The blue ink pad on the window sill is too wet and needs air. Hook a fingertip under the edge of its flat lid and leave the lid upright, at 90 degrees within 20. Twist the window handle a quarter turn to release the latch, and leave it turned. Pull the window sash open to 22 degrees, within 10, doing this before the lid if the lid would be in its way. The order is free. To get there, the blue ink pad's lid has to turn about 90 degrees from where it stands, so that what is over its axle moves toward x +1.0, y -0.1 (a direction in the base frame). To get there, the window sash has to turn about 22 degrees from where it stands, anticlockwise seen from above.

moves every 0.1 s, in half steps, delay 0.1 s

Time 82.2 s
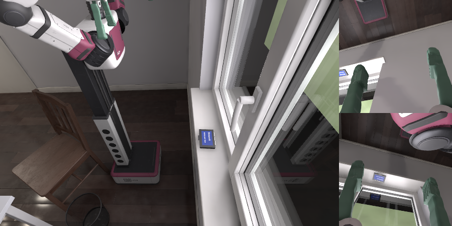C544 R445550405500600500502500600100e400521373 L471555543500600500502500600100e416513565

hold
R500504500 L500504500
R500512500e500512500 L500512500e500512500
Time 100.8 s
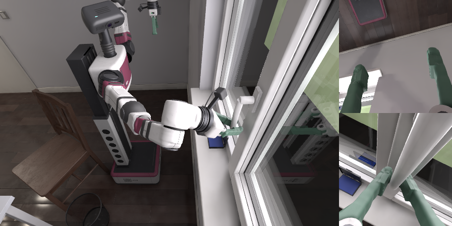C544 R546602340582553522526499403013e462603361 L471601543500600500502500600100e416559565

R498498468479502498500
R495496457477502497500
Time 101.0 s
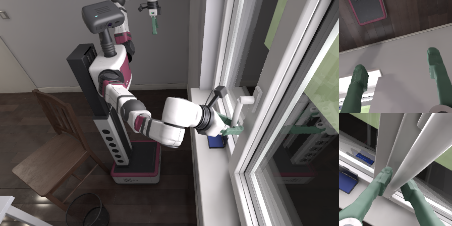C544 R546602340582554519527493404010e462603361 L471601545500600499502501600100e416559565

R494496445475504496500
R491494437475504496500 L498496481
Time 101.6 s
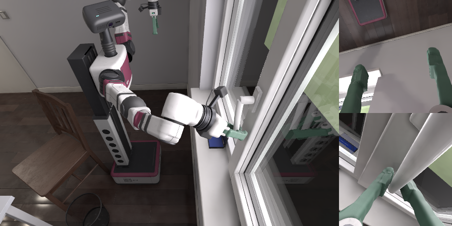C544 R547601332582556504526468409009e462600361 L471601545500600499502501600100e416558564

R487482449475502496500
R489480450475502496500
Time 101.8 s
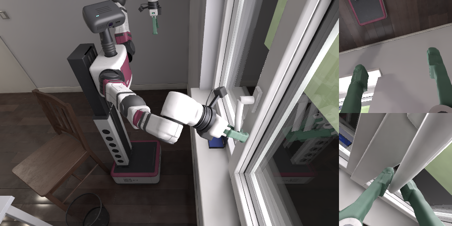C544 R547600329583556500527460412009e462599362 L471601545500600499502501600100e416558565

R488478452475502496500
R489476454474502498500
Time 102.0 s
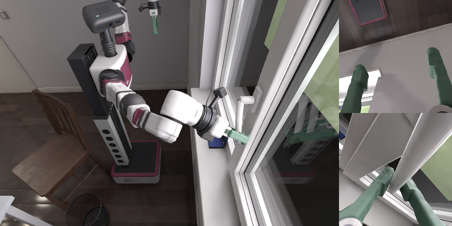C544 R547598326583556495527453416009e462598362 L471601545500600499502501600100e416559565

R488474456472502497500
R489472459473502496500
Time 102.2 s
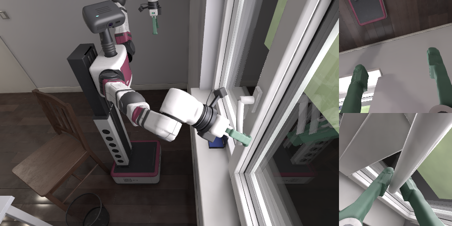C544 R546597324582556490527446421009e462596363 L471601544500600499502501600100e416559565

R489470459473500496500
R488468461472500497500
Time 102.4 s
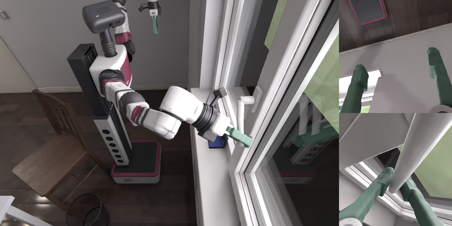C544 R546595321583554485527438426009e462596362 L471601544500600499502501600100e416559565

R495504493503500499500
hold
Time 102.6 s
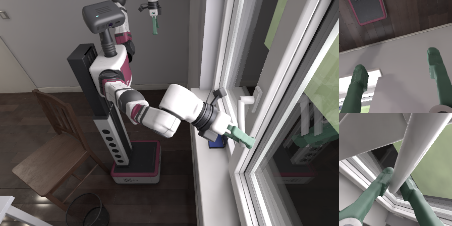C544 R546594319583553482527434430009e461594363 L471601544500600499502501600100e416559565

hold
R497514501
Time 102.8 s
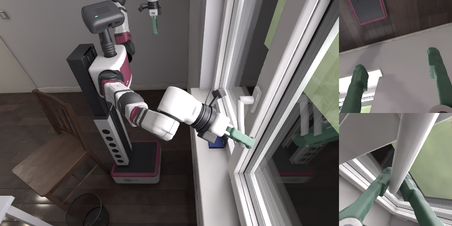C544 R546594319584552484526436428009e461595362 L471601543500600500503500600100e416558565

L498498499
hold
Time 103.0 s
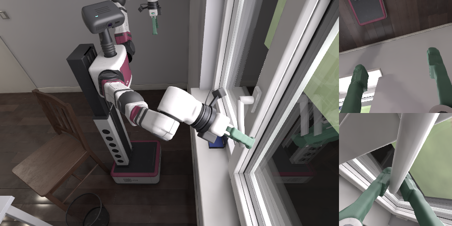C544 R546594319584552484526436428009e461594363 L471601543500600500502500600100e416559565

R493512496496502504500 L496498498
R491508491484502505500
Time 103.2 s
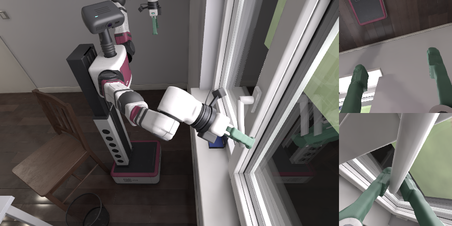C544 R546594319584552484526436428009e461594363 L471601543500600500502500600100e417559565

R489502486479500505500
R489496481483500503500
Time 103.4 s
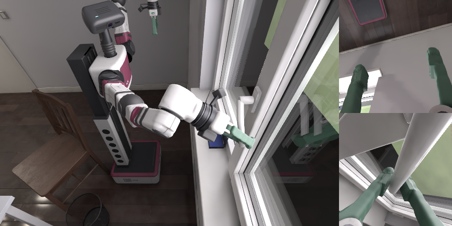C544 R546594319583553480527431433009e461597362 L471601544500600500502500600100e416559565

R488488474484500501500
R490480470480502499500
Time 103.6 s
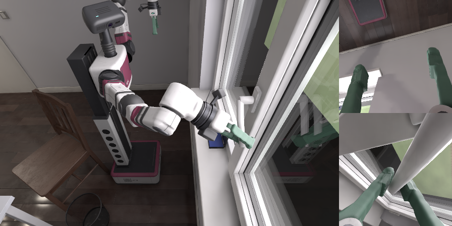C544 R546594319582553478529428436008e461597362 L471601544500600499502501600100e416559565

R489474468479502498500 L497496492
R487470467479500496500
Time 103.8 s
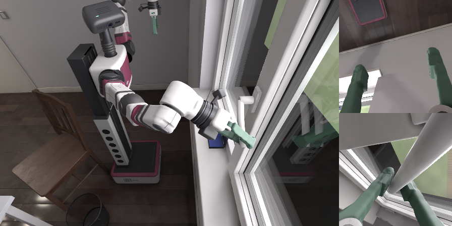C544 R546593318581552474529425441008e461597362 L471601544500600499502501600100e416559565

R487468467479500496500
R488468470481502497500
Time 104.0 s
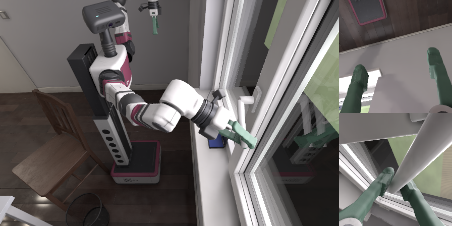C544 R546591317582550472530421446008e461597362 L471601544500600499502501600100e416559565

R487468471481502497500 L493498492
R487468473479500496500
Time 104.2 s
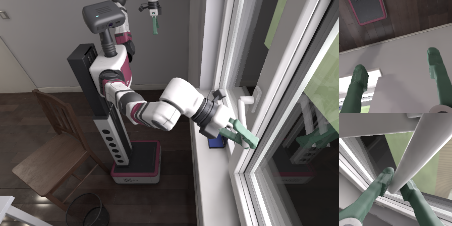C544 R546589315581549469530418451008e461596362 L471601544500600499502501600100e416559565

R487466476479500498500
R487464476480500499500
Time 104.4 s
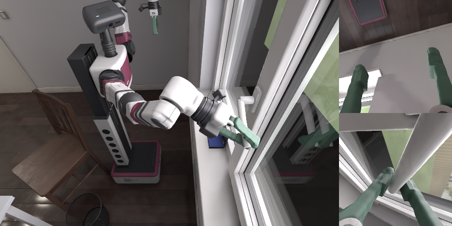C544 R546588314581547466531415457008e461596362 L471601544500600499502501600100e416559565

R487464478481500497500
R487462480479500496500
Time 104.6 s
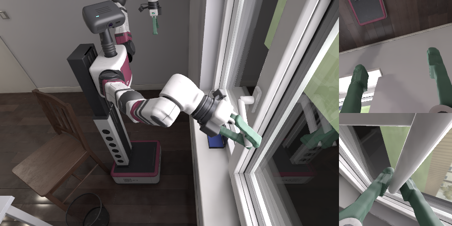C544 R546586313581546463532413462008e461594363 L471601544500600500502501600100e416559565

R487460482479500496500
R487460485481498497500
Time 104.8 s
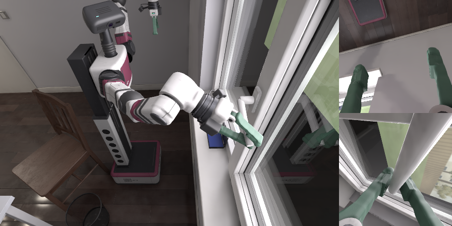C544 R546584312581544461532411468008e461594363 L471601544500600500502500600100e416559565

R487460485479498498500
R487460487479500498500
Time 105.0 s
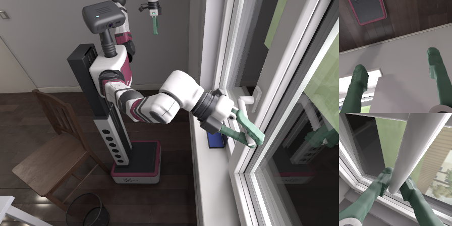C544 R546582312581542459533410473008e461594363 L471601544500600500502500600100e416559565

R489458490479500496500 L493496496
R488456492479500496500
